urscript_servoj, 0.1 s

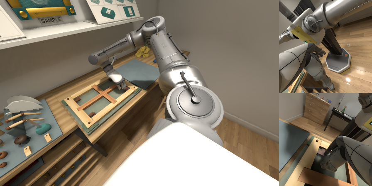R joints 90 66 -99 99 123 -97 -127, 528 -374 42, 0 -17 -98, -99 10 -1, 13, tips 15 30 134, 16 71 136, 7 47 80, -11 43 71. L joints 14 91 19 131 152 -105 -72, 306 362 218, 0 0 -100, 71 71 0, 104, tips 9 10 133, 25 -112 135, 6 -113 135, -11 -113 131. Torso joints 585. Base. Head -50 46. Camera 106 -61 505, 44 -54 -72, -77 -64 0
servoj([1.5669, 1.1570, -1.7341, 1.7335, 2.1485, -1.6967, -2.2125]) # right
rq_move(224) # right
set_thumb([0.015, 0.030, 0.134]) # right
set_index([0.016, 0.071, 0.136]) # right
set_middle([0.007, 0.047, 0.080]) # right
set_ring([-0.011, 0.043, 0.071]) # right
servoj([0.2510, 1.5942, 0.3292, 2.2917, 2.6561, -1.8265, -1.2570]) # left
rq_move(0) # left
set_thumb([0.009, 0.010, 0.133]) # left
set_index([0.025, -0.112, 0.135]) # left
set_middle([0.006, -0.113, 0.135]) # left
set_ring([-0.011, -0.113, 0.131]) # left
set_torso([0.585])
set_base([0.000, 0.000, 0.0000])
set_head([-0.8784, 0.8001])

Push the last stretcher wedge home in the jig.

servoj([1.5675, 1.1563, -1.7340, 1.7376, 2.1470, -1.6965, -2.2092]) # right
rq_move(217) # right
set_thumb([0.015, 0.028, 0.134]) # right
set_index([0.017, 0.074, 0.135]) # right
servoj([0.2522, 1.5946, 0.3285, 2.2919, 2.6565, -1.8260, -1.2566]) # left
set_base([0.000, 0.000, -0.0002])
